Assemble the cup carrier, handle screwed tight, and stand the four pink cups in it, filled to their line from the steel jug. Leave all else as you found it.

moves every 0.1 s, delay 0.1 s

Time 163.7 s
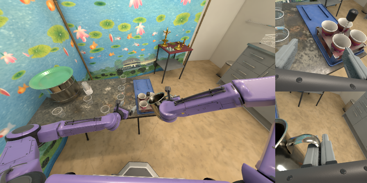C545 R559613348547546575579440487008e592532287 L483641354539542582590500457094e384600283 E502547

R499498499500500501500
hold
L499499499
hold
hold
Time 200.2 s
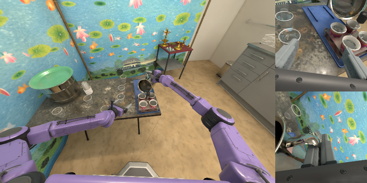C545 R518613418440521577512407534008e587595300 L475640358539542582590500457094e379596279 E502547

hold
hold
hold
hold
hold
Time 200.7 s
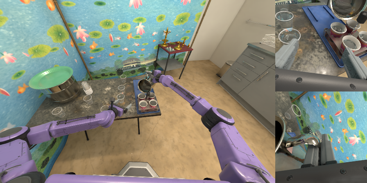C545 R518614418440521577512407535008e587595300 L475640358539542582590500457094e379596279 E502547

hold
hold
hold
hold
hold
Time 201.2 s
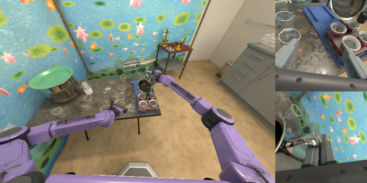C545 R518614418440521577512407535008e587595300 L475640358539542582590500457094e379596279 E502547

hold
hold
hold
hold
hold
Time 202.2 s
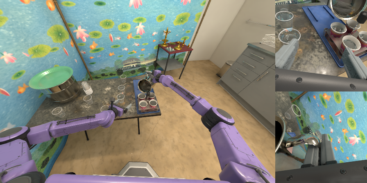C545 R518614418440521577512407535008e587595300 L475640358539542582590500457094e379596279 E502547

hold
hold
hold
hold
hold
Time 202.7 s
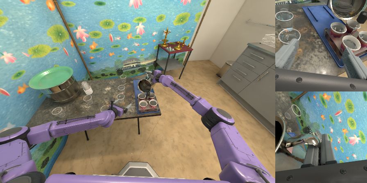C545 R518614418440521577512407535008e587595300 L475640358539542582590500457094e379596279 E502547

hold
hold
hold
hold
hold
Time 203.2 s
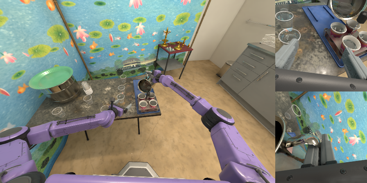C545 R518614418440521577512407535008e587595300 L475640358539542582590500457094e379596279 E502547

hold
hold
hold
hold
hold
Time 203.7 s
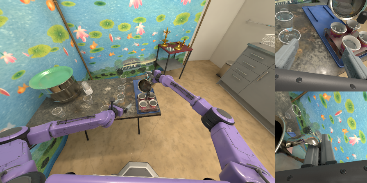C545 R518614418440521577512407535008e587595300 L475640358539542582590500457094e379596279 E502547

hold
hold
hold
hold
hold
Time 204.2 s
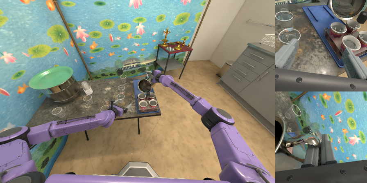C545 R518614418440521577512407535008e587595300 L475640358539542582590500457094e379596279 E502547

hold
hold
hold
hold
hold
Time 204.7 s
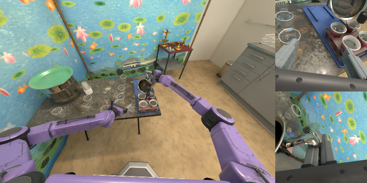C545 R518614418440521577512407535008e587595300 L475640358539542582590500457094e379596279 E502547

hold
hold
hold
hold
hold
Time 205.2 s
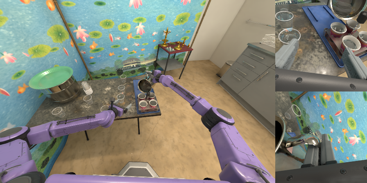C545 R518614418440521577512407535008e587595300 L475640358539542582590500457094e379596279 E502547

hold
hold
hold
hold
hold
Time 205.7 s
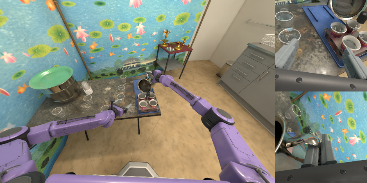C545 R518614418440521577512407535008e587595300 L475640358539542582590500457094e379596279 E502547

R507498501500504500500
R512498503499507500500
R518498504499509500500
R518499503499508500500
R526499503499511499500
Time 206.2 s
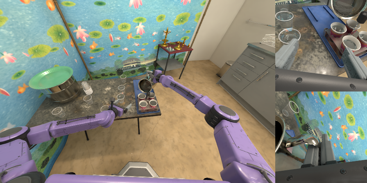C545 R520614419444521580514407535008e589589301 L475640358539542582590500457094e379596279 E502547

R537499502499515499500
R549499501499520498500
R560500497499523497500
R558502490499524498500
R552504484499522498500
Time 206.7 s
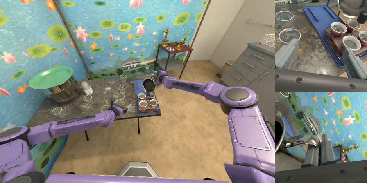C545 R534614419462523590521408532008e588563302 L475640358539542582590500457094e379596279 E502547

R543505481499519499500
R532504482499515499500
R520501485500511498500
R505496487503506495500
R493492489505502491500
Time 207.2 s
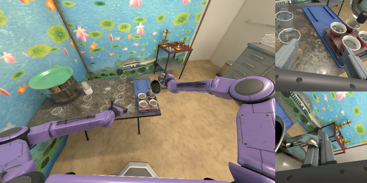C545 R552616412487524596527408527008e588551300 L475640358539542582590500457094e379596279 E502547

R486490491506500491500
R487491493505500492500
R490493495503500494500
R494495496502500496500
R495496497502499497500
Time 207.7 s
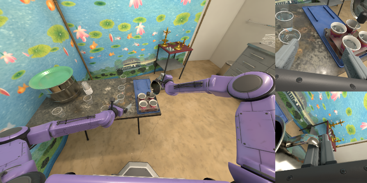C545 R549613409492519598518404520008e584547300 L475640358539542582590500457094e379596279 E502547

hold
R497497498501500498500
R498497498
R498497498501500498500
R498497498
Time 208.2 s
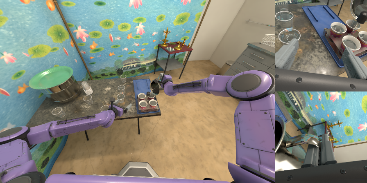C545 R548612408492518598515403519008e582546300 L474640358538542582590500457094e379596279 E502547

hold
R499498499
R499497499501500499500
R498497498501500498500
hold
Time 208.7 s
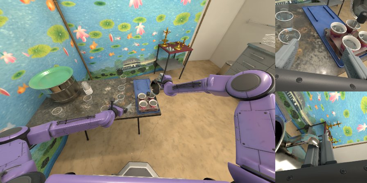C545 R547612408492517598514403518008e582546300 L474640358538542582590500457094e379596279 E502547

hold
R499498499
R499498499501500499500
hold
R499498498
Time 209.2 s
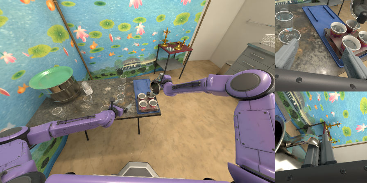C545 R547612408492517598512402518008e581545300 L474640358538542582590500457094e379596279 E502547

R499498498
R498498498500500498500
R499498499501500498500
R498498499
R499498499
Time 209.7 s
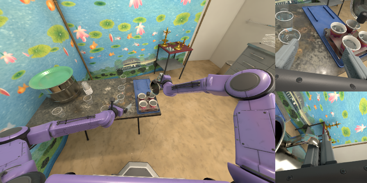C545 R546611408492516598511402517008e580545300 L474640358538542582590500457094e379596279 E502547

R499498499
R499498498501500499500
hold
R499498498501500498500
R499498499
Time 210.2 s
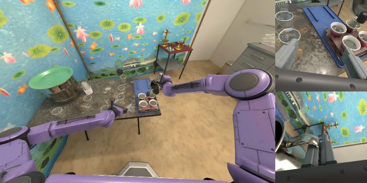C545 R546611407492515599510402516008e580545300 L474640358538542582590500457094e379596279 E502547

R499498499
R499498499
R499498498501500499500
R498498498
R498498498501500498500
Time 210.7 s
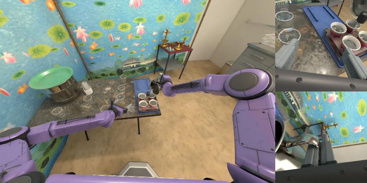C545 R546611407493515599509402516008e580544300 L475640358539542582590500457094e379596279 E502547

R500499500500500499500
R504501502498500502500
R508503505497500505500
R511505505496500507500
R511504505496500507500
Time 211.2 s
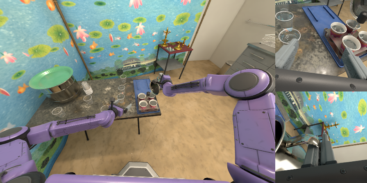C545 R546611408492516598511402517008e581545300 L475640358539542582590500457094e379596279 E502547

R507502503
hold
hold
hold
hold
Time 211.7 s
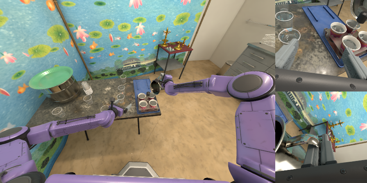C545 R549613409491519598517404520008e583547300 L474640358538542582590500457094e379596279 E502547

hold
hold
hold
hold
hold
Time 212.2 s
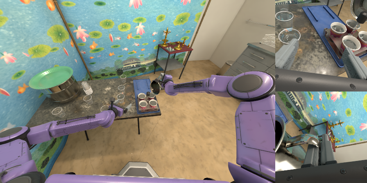C545 R549613409491519598517404520008e583547300 L474640358538542582590500457094e379596279 E502547

hold
hold
hold
hold
hold
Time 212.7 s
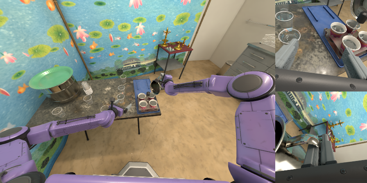C545 R549613409491519598517404520008e583547300 L474640358539542582590500457094e379596279 E502547

hold
hold
hold
hold
hold
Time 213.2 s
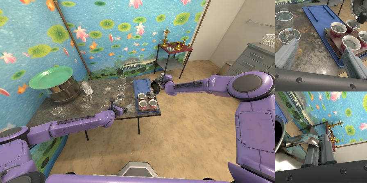C545 R549613409491519598517404520008e583547300 L475640358539542582590500457094e379596279 E502547

hold
hold
hold
hold
hold
